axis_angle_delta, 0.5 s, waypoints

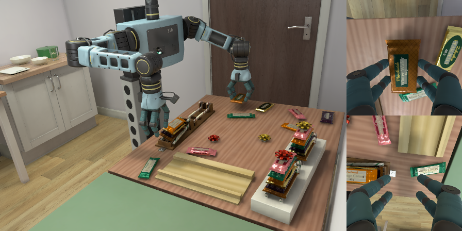R 500 -399 112, -1 1 -100, 38 -93 -1, 48, tips 18 -32 131, 19 32 131, -19 31 131, -19 -32 131. L 472 127 52, 0 0 -100, 98 22 0, 50, tips 19 31 131, 19 -35 131, -19 -34 131, -19 32 131. Base. Camera 1193 -928 544, -69 60 -41, 68 72 -8

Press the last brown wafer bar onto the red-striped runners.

right position: 2.3 -5.4 -4.2; rotation: -0.01 0.00 -1.00 56.6; gripper: 4.9; thumb: 0.0 0.0 0.0; index: 0.0 0.0 0.0; middle: 0.0 0.1 0.0
left position: -2.0 -7.1 4.0; rotation: 0.00 0.00 -1.00 56.3; gripper: 3.5; thumb: 0.0 -0.8 -0.1; index: 0.0 1.2 -0.2; middle: 0.0 1.3 -0.2; ring: 0.0 -1.4 -0.3
base: 0.0 0.0 0.0
